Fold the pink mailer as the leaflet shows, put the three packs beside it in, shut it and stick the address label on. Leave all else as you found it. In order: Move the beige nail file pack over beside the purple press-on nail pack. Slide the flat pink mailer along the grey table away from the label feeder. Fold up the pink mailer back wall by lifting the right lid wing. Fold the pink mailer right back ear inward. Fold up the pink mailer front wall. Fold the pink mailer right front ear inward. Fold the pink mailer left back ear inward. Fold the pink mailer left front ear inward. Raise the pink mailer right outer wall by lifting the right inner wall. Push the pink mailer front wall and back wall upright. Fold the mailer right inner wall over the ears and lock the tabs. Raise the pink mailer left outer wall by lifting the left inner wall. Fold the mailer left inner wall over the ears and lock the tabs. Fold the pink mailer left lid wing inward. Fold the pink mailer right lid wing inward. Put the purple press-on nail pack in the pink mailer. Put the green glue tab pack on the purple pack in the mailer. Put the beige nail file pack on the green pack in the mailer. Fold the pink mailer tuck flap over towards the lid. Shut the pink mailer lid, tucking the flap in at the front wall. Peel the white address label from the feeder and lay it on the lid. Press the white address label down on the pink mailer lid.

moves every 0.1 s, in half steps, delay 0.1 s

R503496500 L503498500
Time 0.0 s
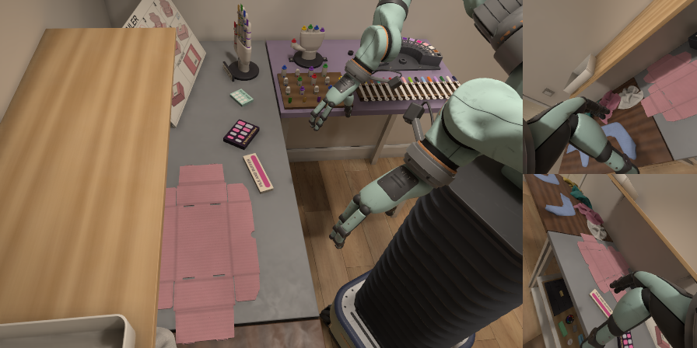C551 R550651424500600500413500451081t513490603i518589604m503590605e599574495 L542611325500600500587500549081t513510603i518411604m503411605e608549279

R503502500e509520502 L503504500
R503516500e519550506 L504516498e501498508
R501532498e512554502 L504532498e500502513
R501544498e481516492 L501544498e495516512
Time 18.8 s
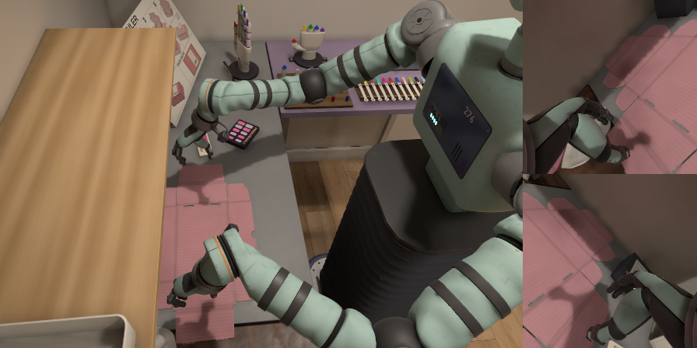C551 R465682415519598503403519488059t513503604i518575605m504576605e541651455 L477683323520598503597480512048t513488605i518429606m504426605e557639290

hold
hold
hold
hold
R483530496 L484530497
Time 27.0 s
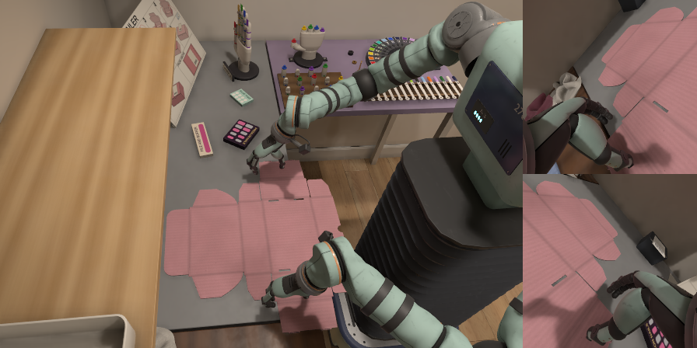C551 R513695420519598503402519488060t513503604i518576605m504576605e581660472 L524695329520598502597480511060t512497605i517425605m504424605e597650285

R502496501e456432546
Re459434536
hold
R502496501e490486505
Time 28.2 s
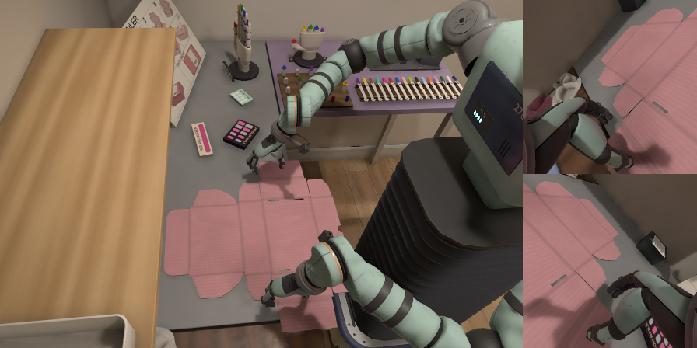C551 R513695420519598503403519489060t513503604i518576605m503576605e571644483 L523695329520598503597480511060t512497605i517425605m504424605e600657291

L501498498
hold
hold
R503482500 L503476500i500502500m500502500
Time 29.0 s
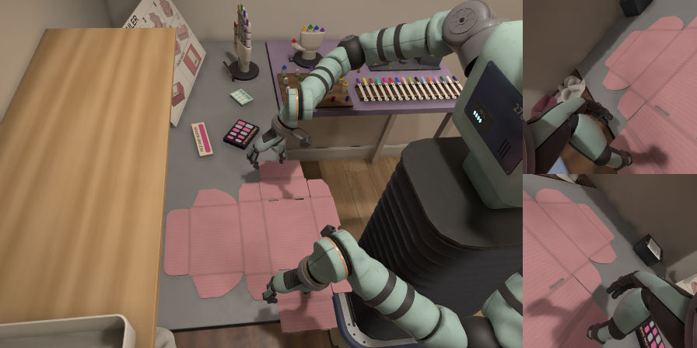C551 R513689420519598502403519489057t513505604i518574605m504575605e569642484 L524690329519598503597481511056t512495604i517426605m504427605e602662298

R494472500 L509500518512498508500t501487500i500509500m500505500
R488474505500500503500t500499500 L512498523518498510500t500496500i500502500m500501500
R479476509499500504500t500502500i500498500m500498500 L514498530522496511500t501489499i500508499m500505499
R474476509498500506500t500506500i500496500 L516500537524496512500t500503500i500499500m500501500
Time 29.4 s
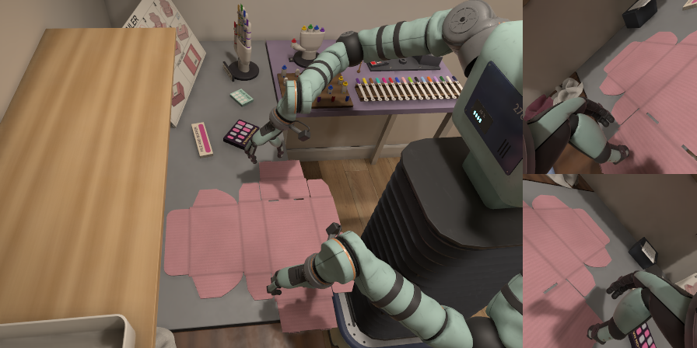C551 R511683421518598502402518488056t513505604i518573605m504574605e568639485 L525690334513598514598485511043t513487604i517433605m504431605e605664299

R471478510499500507500t500502500i500499500 L517502538525498513500
R465480510500500506500 L518502541530500515500e545522517
R464480509500500506500i500501500 L519502542533498517500t500501500i501500500m500501500e549524520
R462484507500500506500 L521504546531498519500i500501500
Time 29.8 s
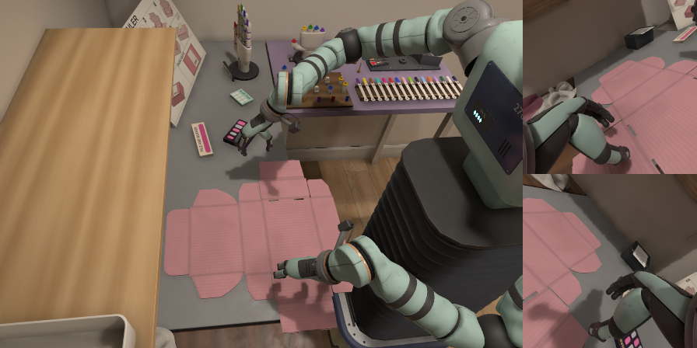C551 R503679423514599502402514488051t513508605i518572605m504572605e566637485 L528690344503594535599493510045t513489604i517432605m504432605e614669301

R464488506499500504500t500499500 L521504546533500520500
R465488504499500504500 L519504545533502520500
R467492501t500501500 L521506546532504521500
R467494496t500505500i500497500m500498500 L521508546530504523500
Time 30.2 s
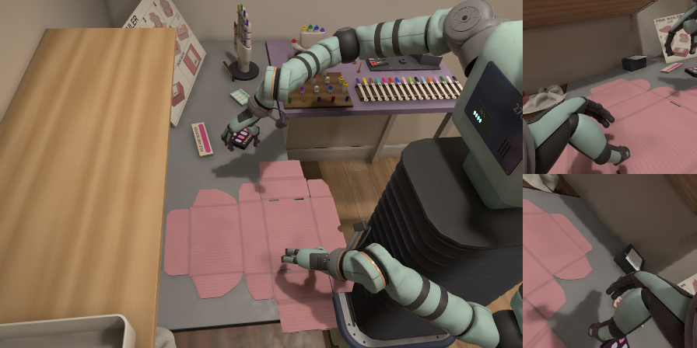C551 R494677424511599501401511488052t513507605i518572605m504572605e563635482 L532692355490582557599506509043t513489604i517433605m504433605e626673305

R467496493t500501500i500499500 L519508542529504522500
R467498490t500506500i500496500m500497500 L516508540527506520500
R465498486t500499500i500501500m500499500 L516510537526506522500t500498500i500501500m500502500
R463498485t500498500i500501500 L515508531522506524500t500494500i500504500
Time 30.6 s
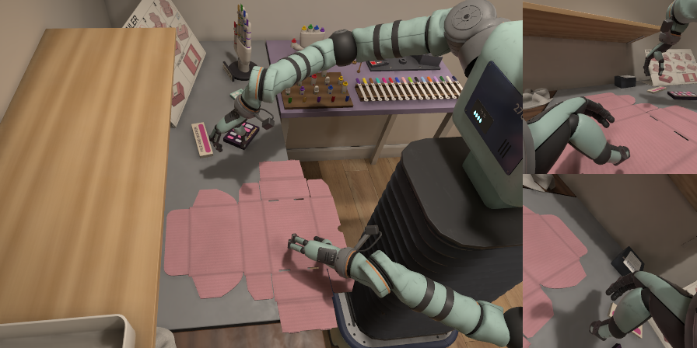C551 R486677423511599501401511488046t513511605i518569605m504570605e560634477 L536694365480566573598520508043t513489604i517434605m504433605e634675307

R462498483t500497500i500501500 L513508524518506523500t500498500i500501500
R463498482 L510508519513506522500t500493500i500505500m500502500
R464498480 L508512515508504522500t500503500i500497500m500498500
R467498480 L506522508503502524500
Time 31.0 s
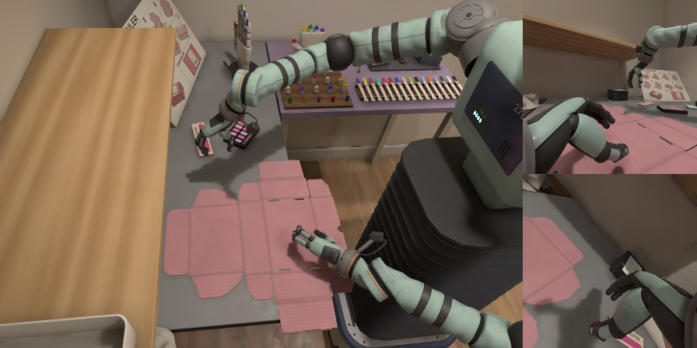C551 R477678419511599502401511488049t513509605i518570605m504570605e555632468 L538696371473553581593536507035t513484604i517437605m504435605e633672300

R471498478 L504528501501500524500
R477500478 L504526498499500517500
R482500477 L504520498
R488500480t500501500i500499500m500499500 L502516501499500502500t497503500
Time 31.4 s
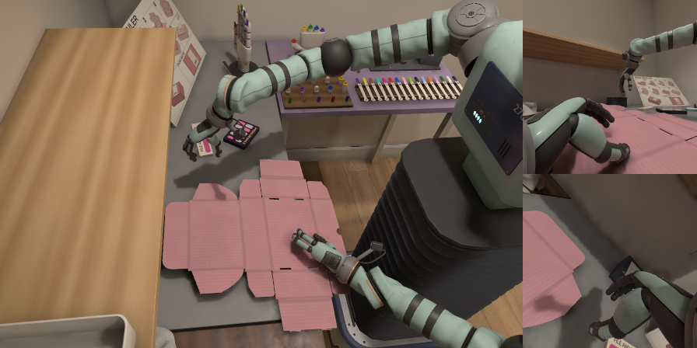C551 R471678414511599502401511488049t513509605i518570605m504570605e551630459 L538702371466548581587549507041t515486604i517433605m504433605e624667292

R494498479 L502510501
R499502476 L500510503500500500500t495504500
R502504473 Lt493506500
R501504483 L497508503t492507500m498503500
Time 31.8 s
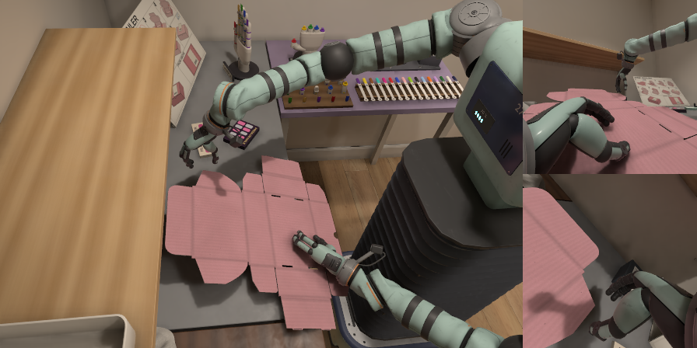C551 R470679409511599502401511488047t513509605i518570605m504569605e550628452 L539704371466548581586550507040t517484604i517433605m505431605e622667292

R501502493 Lt491508500
Lt490509500
Lt489510500m497504500
Lt488510500m497504501
Lt487511500
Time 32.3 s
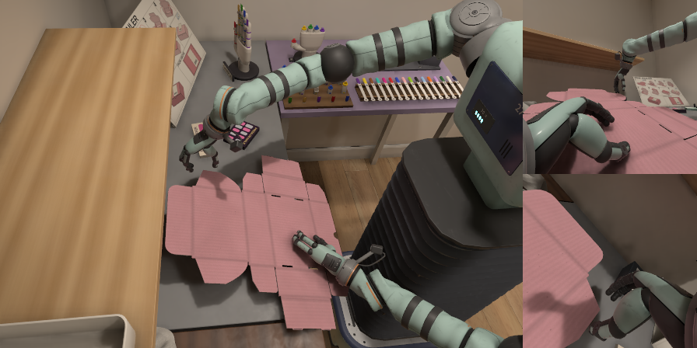C551 R470679407511599502401511488047t513509605i518569605m504569605e550628450 L539703371466548581586550507040t517485604i517433605m505431605e622666292

Lt487511500m497504501
Lt486512500
Lt485512499m497504500
R497500500 Lt485513499
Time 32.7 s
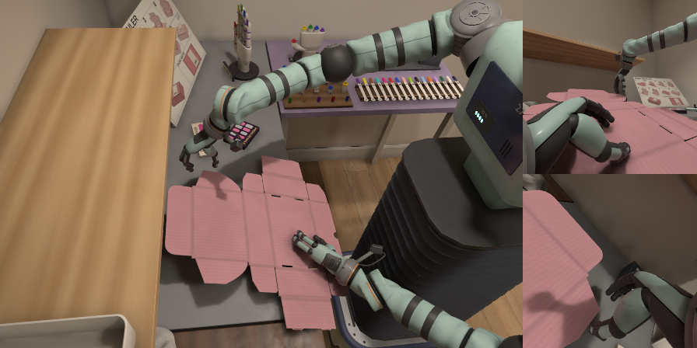C551 R470679407511599502401511488047t513509605i518569605m504569605e550628450 L538703371466547581586550507040t516486605i517433605m504432606e622666292

Lt484513498
hold
Lt484514498
Lt484514497
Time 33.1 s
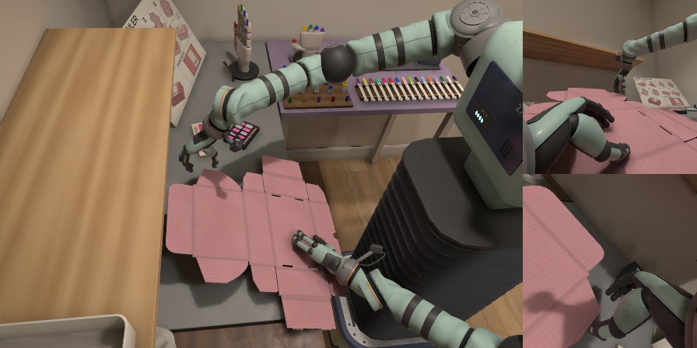C551 R470680407511599502401511488047t513509605i518569605m504569605e550628449 L538703371466547581586550507041t515486605i517433605m504433605e622666292

R504508485 Lt483514497
R512526458 Lt483514497m497503500
R519528456 Lt489510499i500501500m498502500
R524510478 Lt496499500i500504500m500503500
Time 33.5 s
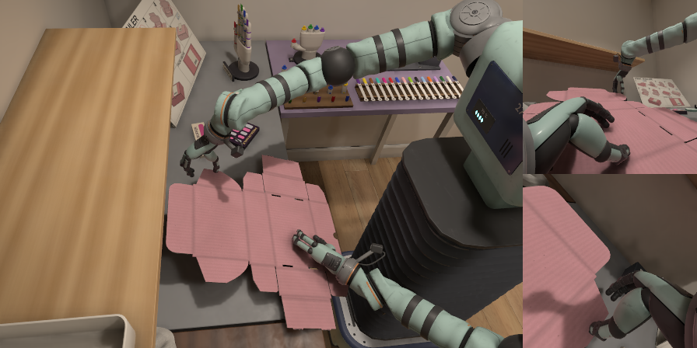C551 R471683403511599501401511488047t513509605i518569605m504569605e550629446 L538703371465547581586550508041t514487604i517433605m503433605e622667292

R528482498 Lt498491499i500508499m500504499
R532450506 L500510503t498489498i500509499m500506499
R540432508e502492554 Lt496492499i500504499m499506499
R553424508 Lt496498500i500498501m498505500
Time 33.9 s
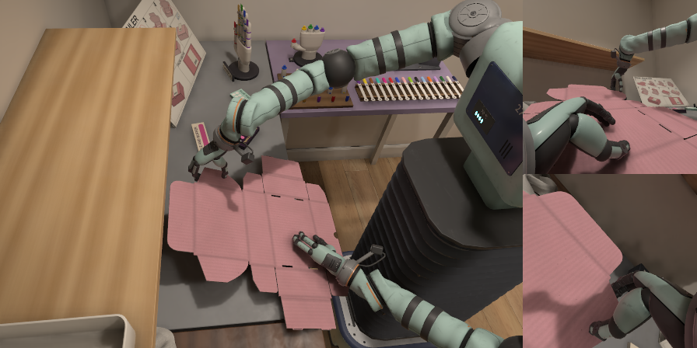C551 R477679400510599502401510488048t513509605i518571605m504569605e552632451 L539704371466548581586550507033t518481604i517440605m505431605e622667292

R563430509i500497500 L497504503499500492500t496504501i500495501m498504500
R566450509i500496500 L496504502501500477500t496506501m498503501
R570468507i500495500 L496504502503500469500t496506501i500497500
R579478506i500495500 L495504503503500466500t497507501i500497500m497501501
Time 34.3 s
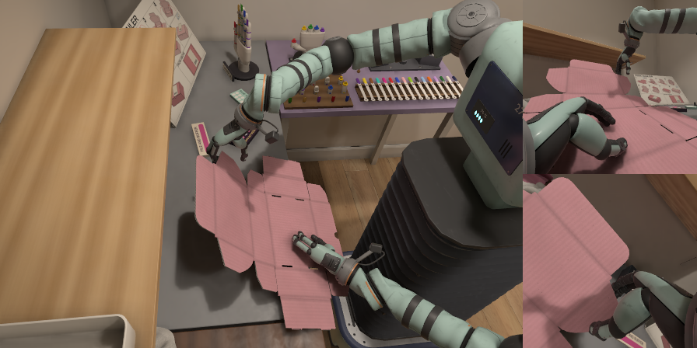C551 R490665402510600501401510489049t513509605i518572605m504569605e553631463 L538703371469550581589544507031t516479604i517437605m506433605e623667292

R586488510i500495500 L495504503503500466500
R590496511 L497504503503500466500t497507500
R592504512i500496500 L499506502503500471500i500499500
R593508513 L502506501501500483500
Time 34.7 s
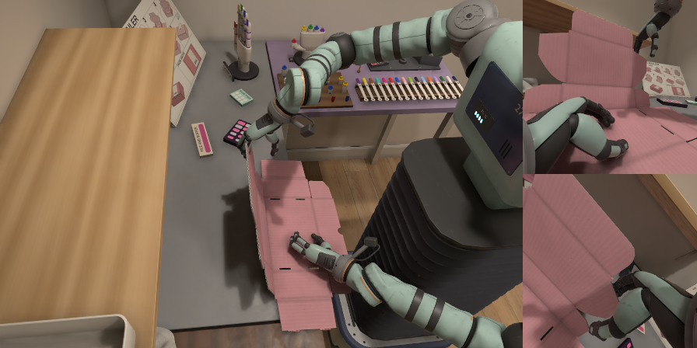C551 R509662404510600501401510488047t513509605i518569605m504569605e557634473 L537703371481553583597522508035t516481604i517435605m506433605e630672300

R595512512 L502506501499500492500
R594520509 L503506503500500494500
R586530510
R573536509 Lt497504501
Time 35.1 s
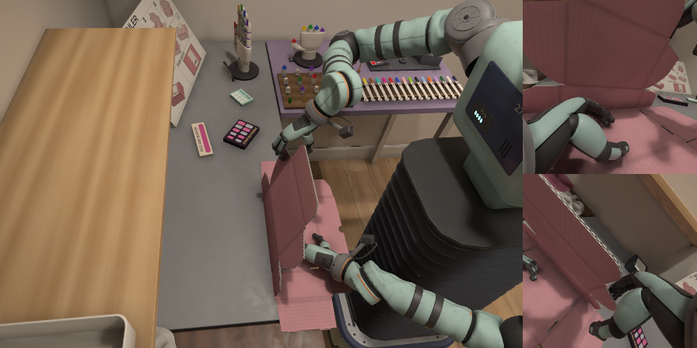C551 R530666406510600501401510488046t513509605i518568605m504569605e563637480 L537703371485554583599515508038t516484604i518434605m506433605e631673302

R554532507i500499500 Li500499500
R533522504
R519512503
R507504501500500500500i500499500
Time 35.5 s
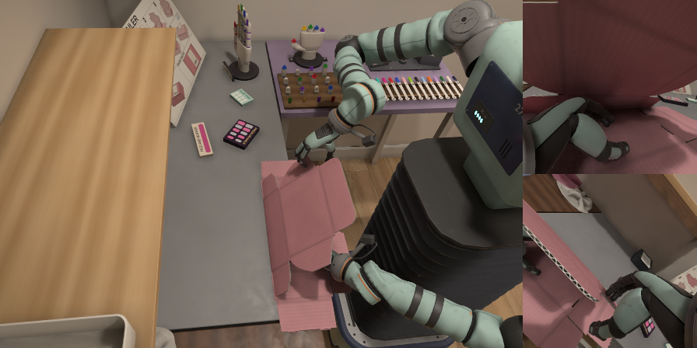C551 R542673408510599501401510488046t513509605i518568605m504569605e568641483 L537703371485554583599514508038t516484604i518434605m505433605e631673302

R496494505i500499500
R484484513 L502506501500500494500
R471472522 L502506501501500493500
R459464530i499500500 L502506501501500493500
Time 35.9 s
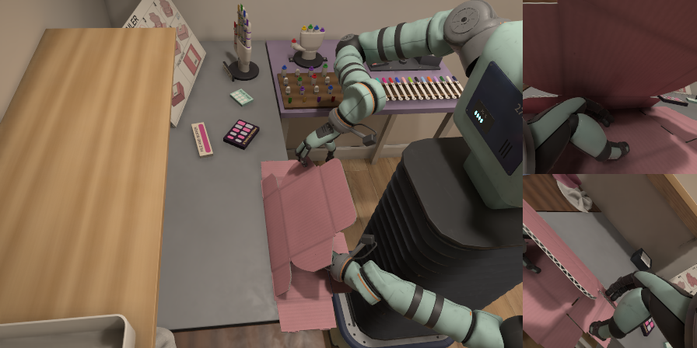C551 R542672409510599501401510488046t513510605i518568605m504569605e568641484 L537703371485554583599514508038t516484604i518433605m505433605e630673303

R450462541
R441466552 L503506503498500496500
R450476547
R471486528i501500500
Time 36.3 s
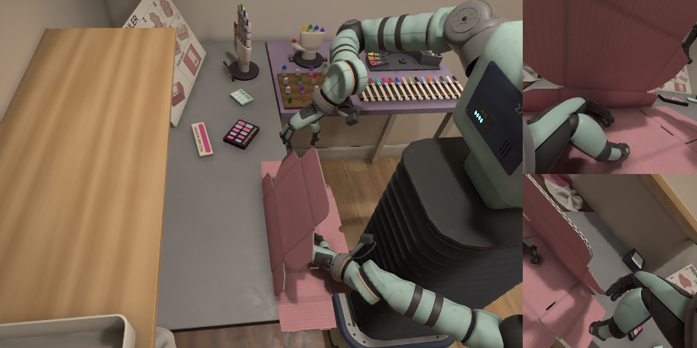C551 R532665416510599501401510488047t513510605i517569605m504569605e568633491 L537703371486553583599512508040t515486605i518433605m505433605e631673303

R487492512i501501500
hold
hold
hold
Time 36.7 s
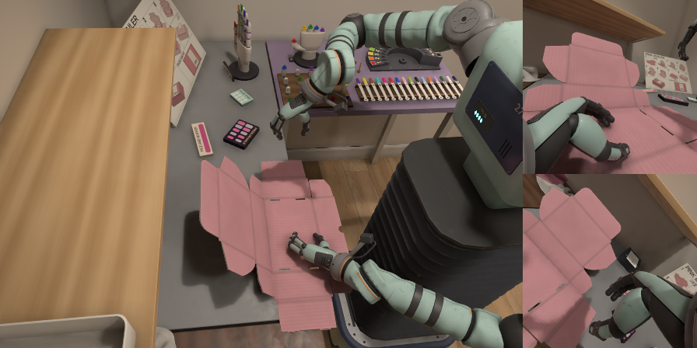C551 R526663422510599501401510488047t513510605i518569605m504569605e569631493 L537703371486554583599512508040t515486605i518433605m505433605e631673303

hold
hold
R503498497
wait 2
R502498501
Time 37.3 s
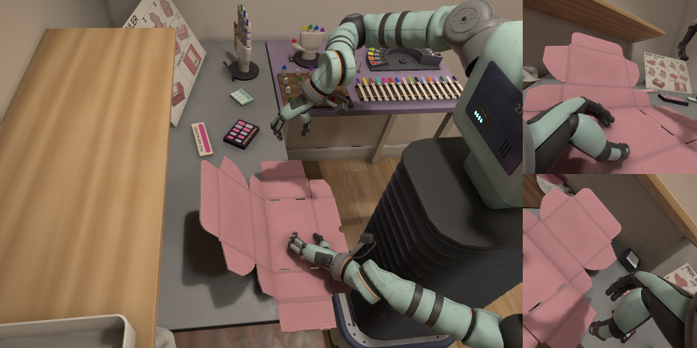C551 R526663422510599501401510488047t513510605i518569605m504569605e569631493 L537703371486554583599512508040t515486605i518433605m505433605e631673303

hold
R499502502497500500500 L502502501m499500501
R492516509488492498500e530524515 L503482503t498503500i500499500
R483532520477482496500t500502500i500498500m500498500 L502464501t498504500i500498500m499498501
R476542522473482498500t500506500i500496500 L500466500497502497500t499504500i500497500m499498500
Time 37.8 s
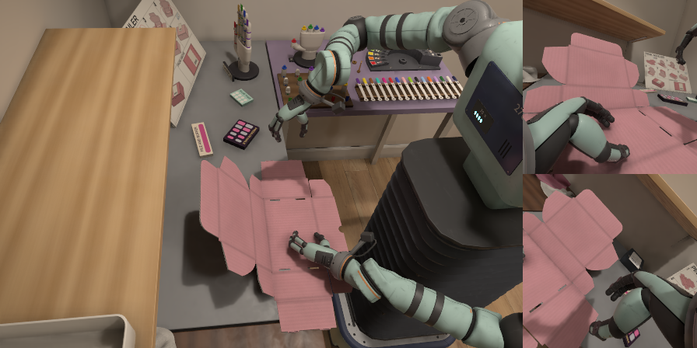C551 R524666423512599495402511483047t513510605i518569605m504569605e572633495 L537700371487554583599511508042t513488605i518433605m505433606e631673304

R472548518473484498500t500502500i500498500 L500482500494506498500i500498500
R468554510474488496500t500508499i500495499m500497499 L494490498491510498500t500504500i500496500m499496500
R465558504475492495500t500499500i500501500m500499500 L491492498488512498500
R459564499477494493500i500501500 L490492497486514498500e466490487
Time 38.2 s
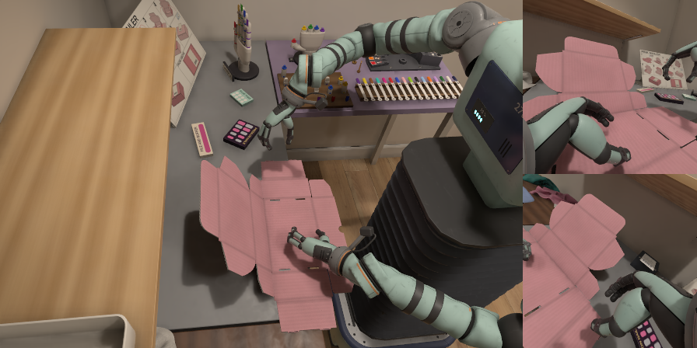C551 R518677426516596477405509470038t513515604i518565605m504566605e581640498 L536697371493559580600509502049t513492605i518429605m504430606e629673303

R454568495478494492500t500498500i500501500 L488494498483518499500t500503500i500498500m500498500e459488484
R450574491479496490500t500499500m500499500 L487494500480520499500t500503500i500497500m500497500
R449574489481500492500i500499500m500499500 L487492500477522499500
R471544491 L486492498476524501500
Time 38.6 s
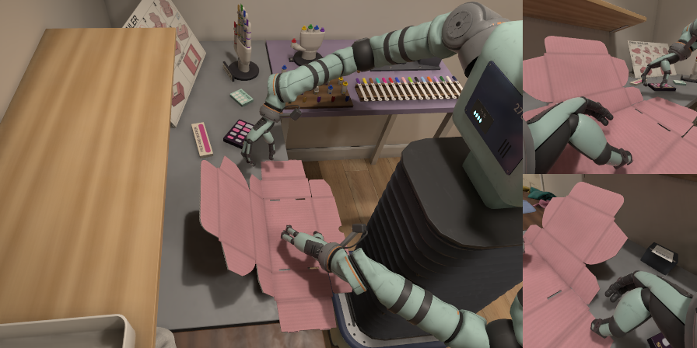C551 R508691425523590464407510465040t513513604i518566605m504566605e580647491 L534697371502568573599508489055t513494605i518427605m503427606e620670300

R494512495498500499500 L487494500476526503500t500503500i500498500m500498500
R503498497500500500500 L487492500475526505500i500498500
L487492500473526504500
L484494500474526506500
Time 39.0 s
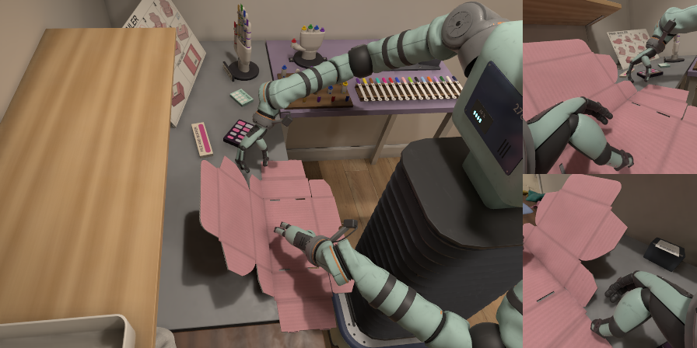C551 R504697423525588459407510465040t513513604i518565605m504566605e579650486 L531696370513581557595506469060t513497605i518424605m503424606e608664296

L484494500475526508500
L487494500477526509500
L487494500478524510500t500502500i500498500m500498500
L489494501479522509500
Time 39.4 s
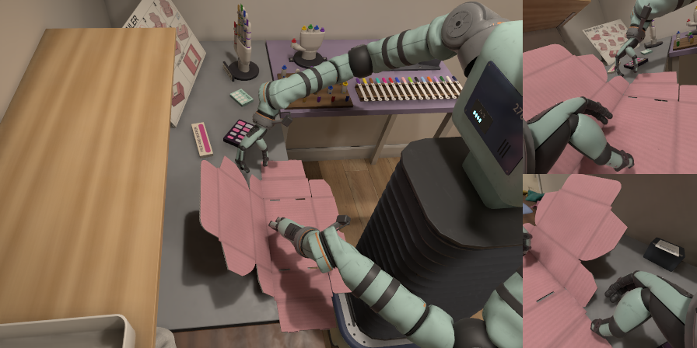C551 R504697423525588459407510465040t513513604i518565605m504566605e579650486 L527696369518592535585503448061t513498605i518424605m503424606e597658296

L492496501481522510500
L492496501484520510500
L493496499487516510500
L494496500489514507500
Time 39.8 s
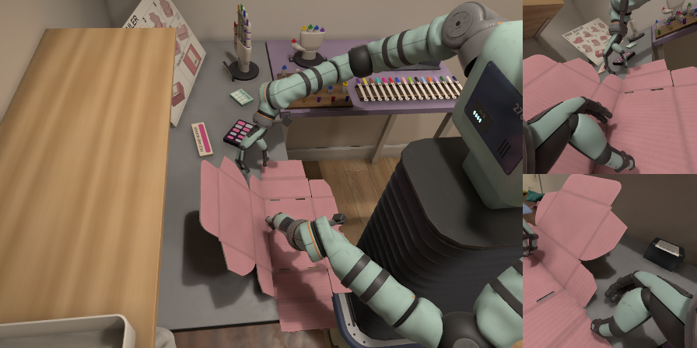C551 R504697423525588459407510465040t513513604i518565605m504566605e579650486 L524696369515597519576501435065t513500605i518422605m503422606e591654297

L497496500490510505500t500501500i500499500m500499500
L498500499495506503500
L500506500497504503500
L501526498
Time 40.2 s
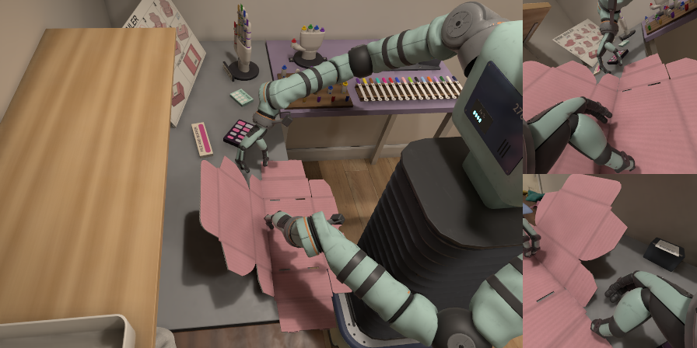C551 R504697423525588459407510465040t513513604i518565605m504566605e579650486 L523696369513598512571499430066t513500605i518421605m503422606e588652298

L503542500
L503536500
L501522498
L504518498
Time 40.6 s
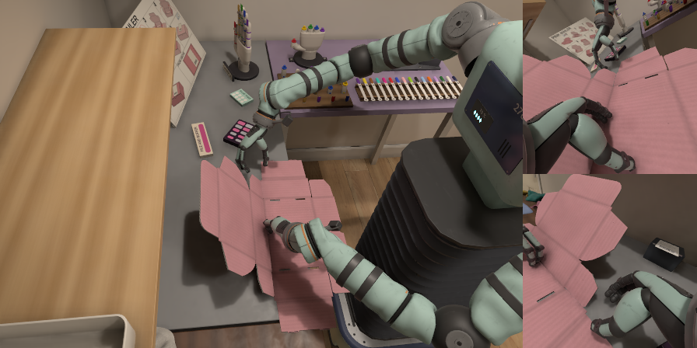C551 R505697423525588459407510465040t513513604i518565605m504566605e579650486 L523702369511599513571501429066t513501605i518421605m504422604e589654300

Lm499498502
hold
Lm500497502
hold
Lm499496502
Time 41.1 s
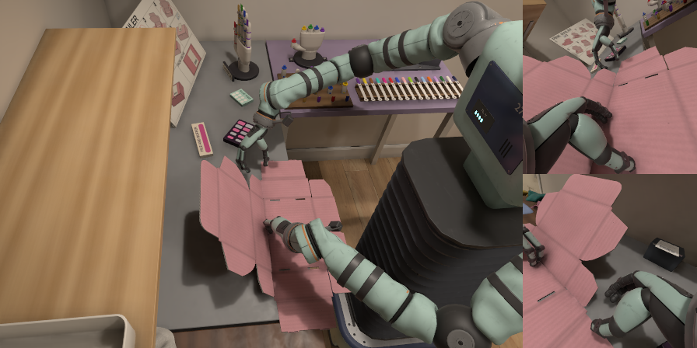C551 R505697423525588459407510465040t513513604i518565605m504566605e578650486 L523703369510599513571502429066t513501605i518421605m504423604e590655300

Lt500499499
R497496500
Lm499495503
hold
Lt500498501
Lm498494503
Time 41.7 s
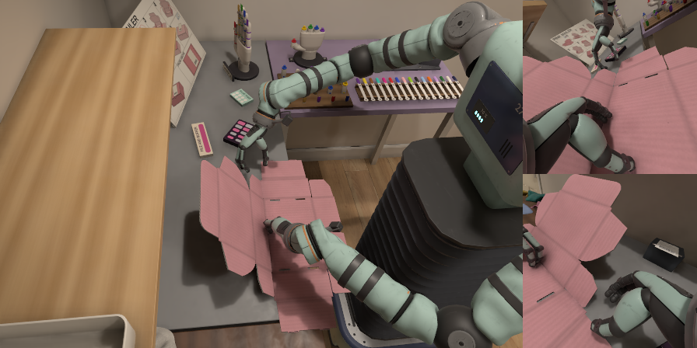C551 R504697423525588459407510465040t513513604i518565605m504566605e578650486 L523703369510599513570502429066t513501604i518421605m504422605e590655300

R504502483498500499500 Lm498494502
R512510455495500496500
R525502448 Lm498493502
R542478465500500506500
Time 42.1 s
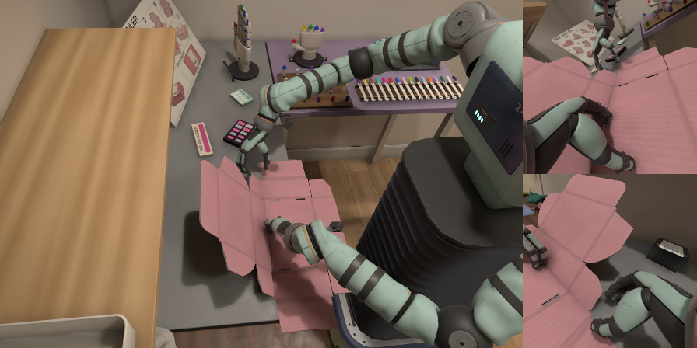C551 R506698419526587458407511465040t513513604i518565605m504566605e578651484 L523702369510599513570503429066t512500605i518421605m504423605e590655300

R551468477506498515500
R549470473510498522500 Lm498492502
R538476461513500524500
R526482451515500526500 L503518497t501499500
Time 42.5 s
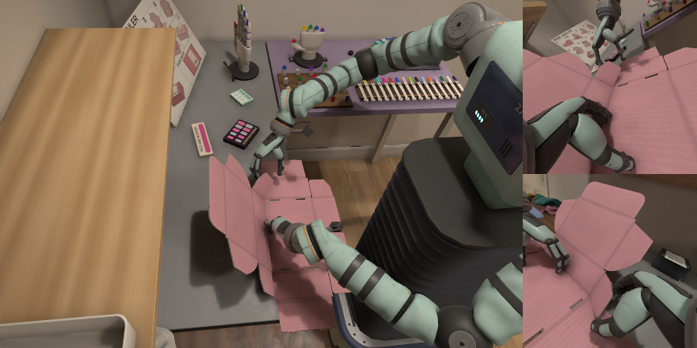C551 R515693412517591462406503465040t513513604i518566605m504566605e584653487 L523702369510599513570503429066t512500605i518421605m503423605e590655300

R513490448515500526500 Lm498491501
R503498447515500523500
R493508452514502520500
R485518456511502517500 Lt501500500m498491501
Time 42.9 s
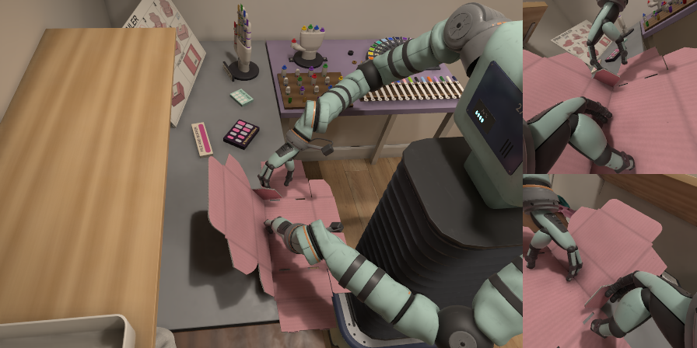C551 R518691402499596473407489465040t513513604i518565605m504565605e585659480 L523702369510599513570503429065t513499605i518421605m504422605e590655300

R481520463507502514500
R482520475505502510500 Lt501501500
R487514484503500505500
Ri500501501
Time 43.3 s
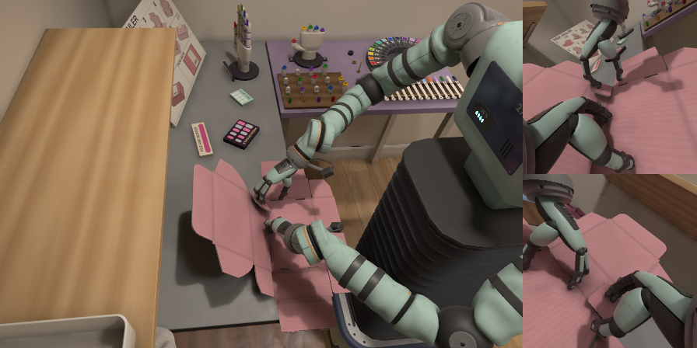C551 R515695394489597479408482466040t513513604i518565605m504565605e585663471 L523702369510599513570503429065t513499605i518421605m504421605e590655300

R495482509502500501500 Lt500502500
R492450525503502505500i500501500 Lm497491501
R501438533505502507500
R517450533505504507500
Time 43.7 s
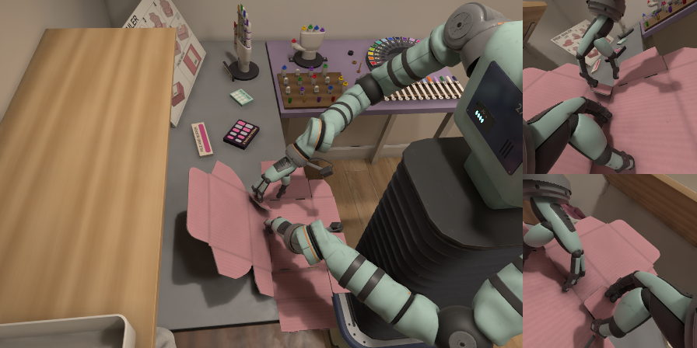C551 R514691395485597482408479466040t513513604i518565606m504565605e584662472 L523702369510599513570502429065t513499605i518421605m504422605e590655300

R534466528503506505500 Lm497490501
R550478524503506503500 Lt500502500
R560488516503508503500
R562496508503510505500 Lt500503500
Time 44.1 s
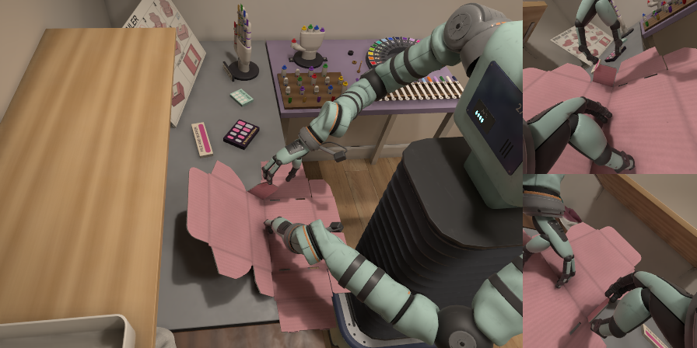C551 R521683402481597485408477468040t513513604i518566605m504565605e590663477 L523702369510599513570502429065t513499605i518421605m504422605e590655300

R566502496504510508500
R574508484504512508500 Lt501503499m497489501
R576514478504514508500e568530469
R577518474505514510500e568526469
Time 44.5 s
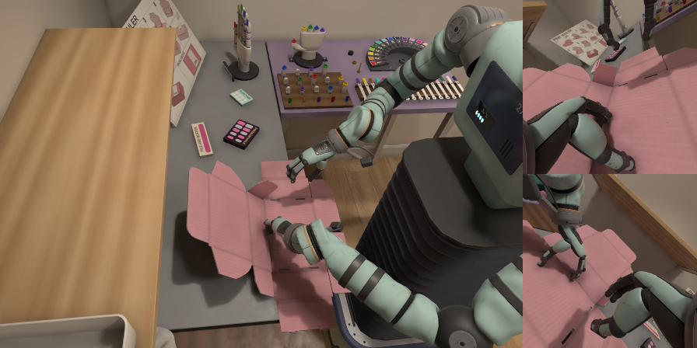C551 R536683402474596489407472475040t513513604i518566605m504565605e603670474 L523702369510599513570502429067t513501605i518421605m503422605e590655300

R573524475502514510500e569520472 Lt500501500
R568530479501514511500e564514480 Lt500499500
R560540482501512511500 Lt499498500
R553554484498510512500
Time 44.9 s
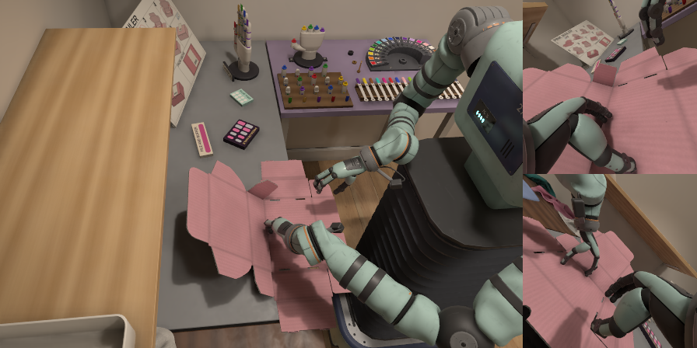C551 R553688396465593494408464485040t513513604i518566605m504565605e618674469 L524703369510599514570503429069t513502604i518421605m503421605e590655300

R539558488497508510500 Lt499498501
R518552494
R497540497e493500502
R484532500500500500500e483500501 Lt500498500m498491501
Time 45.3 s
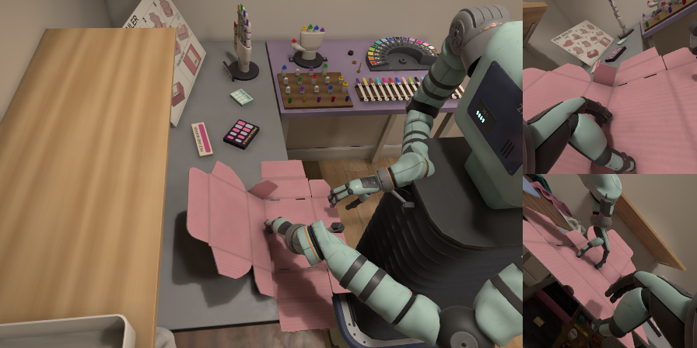C551 R562699394458591495410458491040t513513604i518566605m504565605e627675468 L524703369510599513570503429068t513501604i518421605m503420605e590655300

R482520500e486500498 Lt500499500i500501500m499495501
R489510501 Lt500494501i500504501m500501501
R494504500 Lt500488501i500508501m500504501
Lt500487501
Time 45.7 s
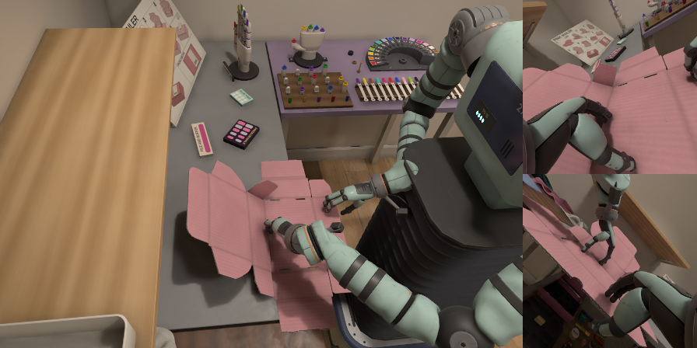C551 R559705393457590496410457491040t513513604i518566605m504565605e624675468 L523703369510599513570503429067t513501605i518422606m504421605e590655300

Lm500504501
hold
Lt499493500i500498500m499503501
Lt499496500i500496500m499502501
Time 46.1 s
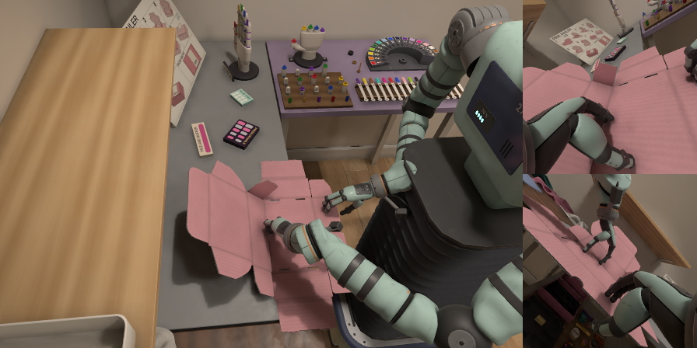C551 R559705393458590495410457491040t513513604i518566605m504565605e624675468 L523703369511599513570501429060t513498605i518429606m504422604e590655300

R494498500 Lt500498500i500495499m499501501
R477496499 Lt500499500m499500501
R461490496 Lt499500500i500497499
R465462494 Lt500501500
